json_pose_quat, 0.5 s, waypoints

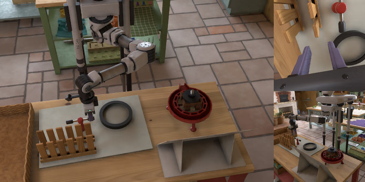R 729 -113 216, 0 1 -100, -100 -8 0, 36. Base. Camera 1698 -50 1439, -66 11 -74, 16 99 0
{"arm": {"position": [0.729, -0.113, 0.216], "rotation": [0.003, -0.734, 0.679, 0.003], "gripper": 0.036}, "base": [0.000, 0.000, 0.000]}

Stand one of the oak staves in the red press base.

{"arm": {"position": [0.734, -0.135, 0.196], "rotation": [0.003, -0.729, 0.684, 0.001]}}
